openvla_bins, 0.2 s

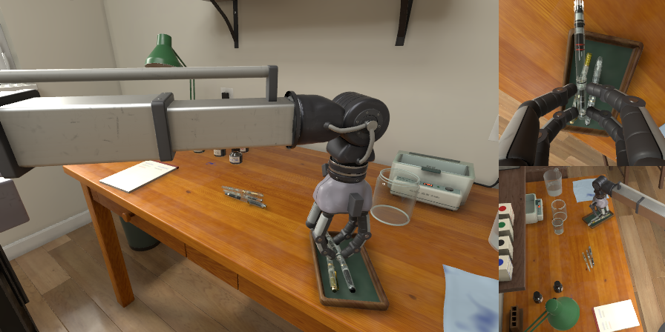R 162 151 492, 1 91 41, 99 -5 9, 10, tips 18 -13 146, 18 13 146, -18 13 146, -18 -12 146. Camera 392, -1 -91 -41

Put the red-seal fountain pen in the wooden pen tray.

147 137 107 128 152 140 1 128 128 128 128 128 128 128 128 128 128 128 128
